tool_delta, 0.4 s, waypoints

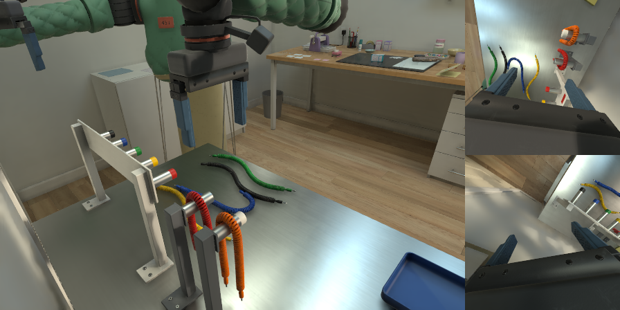R -480 111 636, 0 100 0, 100 0 -3, 110. L -37 186 425, 0 100 -1, -73 0 -68, 97. Camera 479, -3 49 87, 100 6 0

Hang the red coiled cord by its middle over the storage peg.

R499500501 L494486493500499500513
